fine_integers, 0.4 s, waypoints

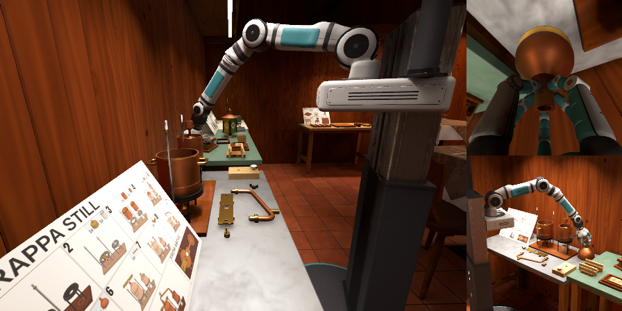R 793 -120 143, 41 -7 -91, 82 46 33, 29, tips 0 -22 146, 22 -7 146, 14 18 146, -13 19 146, -20 -7 146. Base. Camera 189 844 425, 33 -91 -26, -94 -34 -2
79331,-11997,14335,14348,23296,2231,2897,0,-2231,14597,2170,-732,14580,1366,1768,14614,-1317,1861,14585,-1976,-657,14585,0,0,0

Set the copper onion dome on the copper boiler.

78052,-11685,23609,14333,23304,2267,1321,0,362,12902,-1240,376,12071,-941,-1240,11911,783,-1056,12081,1533,526,11884,6,14,0
